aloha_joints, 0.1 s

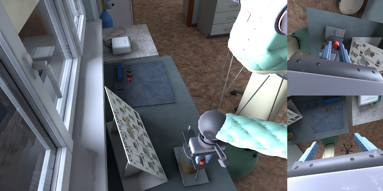R joints 100 60 -68 114 108 -115 59, 633 -332 610, 0 0 -100, 0 -100 0, 110. L joints 74 86 -89 125 80 -78 -54, 547 502 192, 0 0 -100, 100 -5 0, 23. Torso joints 764. Camera 792 831 882, -9 -72 -69, -99 17 -4
[1.291, 1.508, -1.558, 2.175, 1.397, -1.360, -0.936, 0.21, 1.739, 1.054, -1.182, 1.988, 1.883, -2.012, 1.022, 1.00, 0.764]

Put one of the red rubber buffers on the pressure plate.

[1.272, 1.501, -1.566, 2.166, 1.380, -1.339, -0.933, 0.00, 1.739, 1.054, -1.182, 1.988, 1.883, -2.012, 1.022, 1.00, 0.764]
